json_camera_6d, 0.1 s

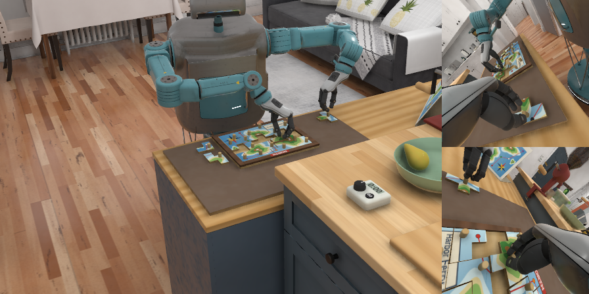R 219 -48 1994, 8 89 45, 91 12 -39, 4, tips 15 37 124, 24 56 125, 6 57 125. L 412 -155 2143, 6 88 48, 74 -36 56, 18, tips 16 -31 125, 24 -64 126, 6 -63 125. Base. Camera 968, -6 -88 -48
{"right": {"position": [0.219, -0.048, 1.994], "rotation": [0.401, -0.439, 0.804, 0.913, 0.119, -0.390], "gripper": 0.004, "thumb": [0.015, 0.037, 0.124], "index": [0.024, 0.056, 0.125], "middle": [0.006, 0.057, 0.125]}, "left": {"position": [0.412, -0.155, 2.143], "rotation": [-0.665, -0.321, 0.675, 0.745, -0.359, 0.563], "gripper": 0.018, "thumb": [0.016, -0.031, 0.125], "index": [0.024, -0.064, 0.126], "middle": [0.006, -0.063, 0.125]}, "base": [0.000, 0.000, 0.000]}

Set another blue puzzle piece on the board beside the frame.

{"right": {"position": [0.219, -0.046, 1.995], "rotation": [0.401, -0.439, 0.804, 0.913, 0.119, -0.390], "gripper": 0.000, "thumb": [0.015, 0.042, 0.123], "index": [0.024, 0.055, 0.125], "middle": [0.006, 0.056, 0.124]}, "left": {"position": [0.412, -0.152, 2.144], "rotation": [-0.665, -0.321, 0.675, 0.745, -0.359, 0.563], "gripper": 0.018, "thumb": [0.015, -0.030, 0.125], "index": [0.024, -0.063, 0.126], "middle": [0.006, -0.063, 0.125]}, "base": [0.000, 0.000, 0.000]}
